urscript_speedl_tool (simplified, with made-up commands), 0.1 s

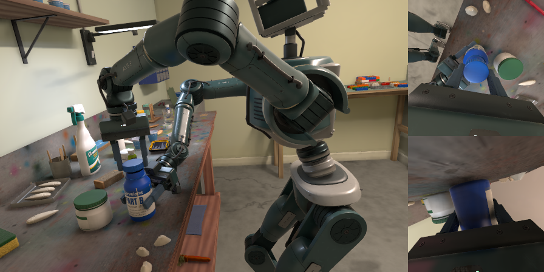R -210 340 592, -46 25 -85, 88 0 -47, 65. L -205 242 607, 0 100 -1, -98 0 -22, 51. Base. Camera 392, -3 29 96, 100 10 0

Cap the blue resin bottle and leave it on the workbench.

right: speedl(in_tool([0.000, 0.000, 0.000, 0.00, 0.00, 0.00]), a=5)
right: rq_move(114)
left: speedl(in_tool([-0.001, 0.003, 0.035, 0.00, 0.00, 0.00]), a=5)
left: rq_move(146)
set_base([0.000, 0.000, 0.00])
